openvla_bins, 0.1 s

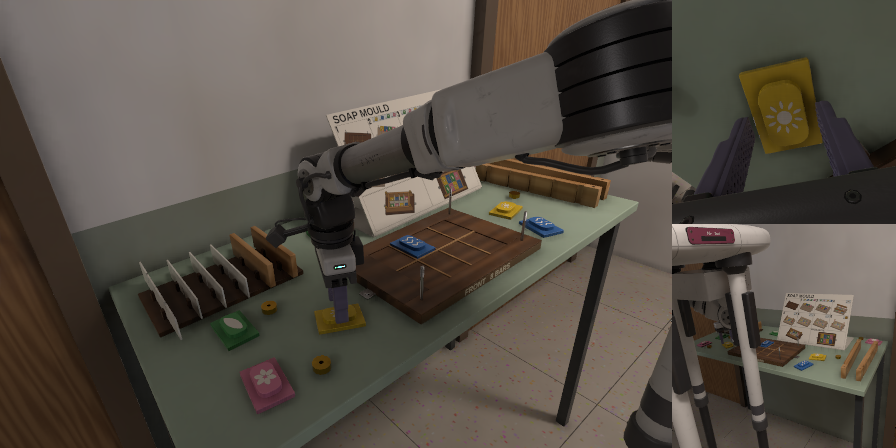R 3 132 670, 8 89 44, -19 -42 89, 50. Base. Camera 445, -7 -90 -44

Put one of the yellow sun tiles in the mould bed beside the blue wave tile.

129 131 130 128 128 128 115 128 128 128
